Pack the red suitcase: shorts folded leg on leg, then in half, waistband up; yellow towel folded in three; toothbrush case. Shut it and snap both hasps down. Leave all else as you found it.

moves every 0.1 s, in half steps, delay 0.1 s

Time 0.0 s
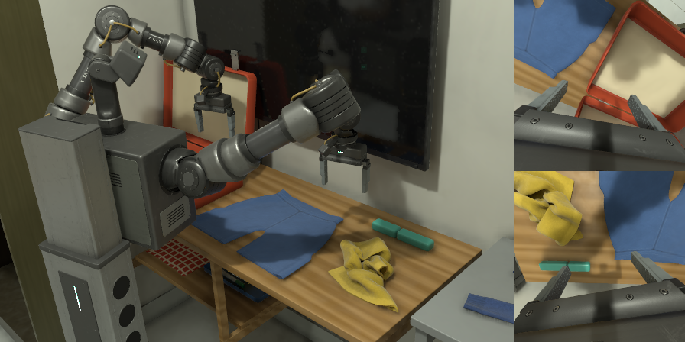C527 R553705619500600500415500552110e539621561 L461690696500600500414500552110e397596685

hold
R500496500 L500496500
R500490500e500490500 L500490500e500490500
R500480500e500480500 L500480500e500478500
R500468500e500466500 L498468499e500466500
R498458499e500458500 L498458499e500458500
R498446499e498450499 L500448500e498452499
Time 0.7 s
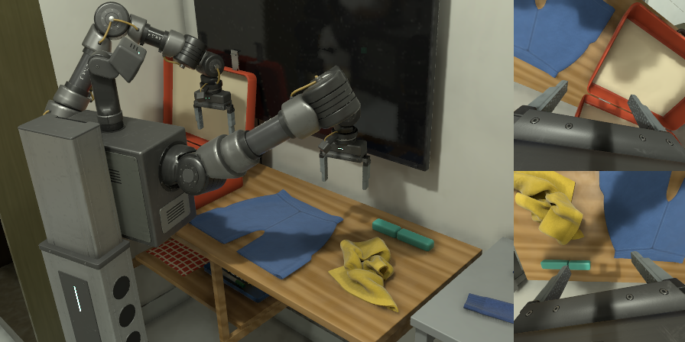C527 R553700619500600500415500552110e539616561 L461686695500600500414500552110e397590685

R498438499e496446500 L500440500e497448497
R500444500e497448501 L500444500e496450498
R499450502e499452502 L497448501e498452499
R499454502e500454500 L499454502e500454500
R500454500e500454500 L499456502e500454500
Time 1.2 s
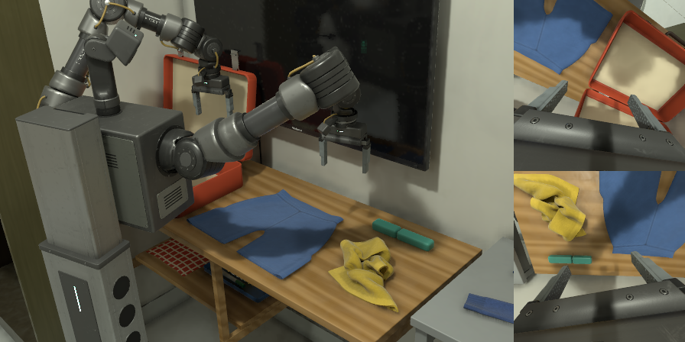C527 R553689619500600500415500552110e538606561 L461674695500600500414500552110e396581685

R500454500e500454500 L500454500e500454500
R500454500e500454500 L498454499e500454500
R500456500e502456501 L500456500e500454500
R500452500e500454500 L500454500e500452500
R500454500e500454500 L500454500e502452501
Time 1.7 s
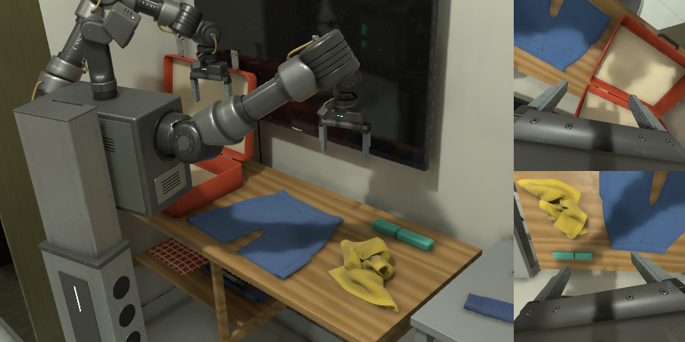C527 R553677619500600500415500552110e538593561 L461662696500600500414500552110e396568684

R500450500e500452500 L500450500e500452500
R498454499e500452500 L498452499e499452502
R498452499e500452500 L498452499e500452500
R498452499e500452500 L498452499e500452500
R500450500e500452500 L500452500e500452500
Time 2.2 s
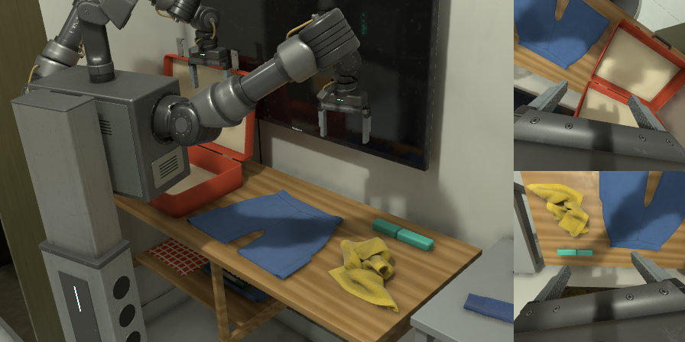C527 R553666619500600500415500552110e538582561 L461651695500600500414500552110e396557685

R499452502e500452500 L500454500e502452501
R499452502e500452500 L500454500e502452501
R500452500e500452500 L500452500e500452500
R500452500e500452500 L500450500e500452500
R500452500e500452500 L500452500e500452500
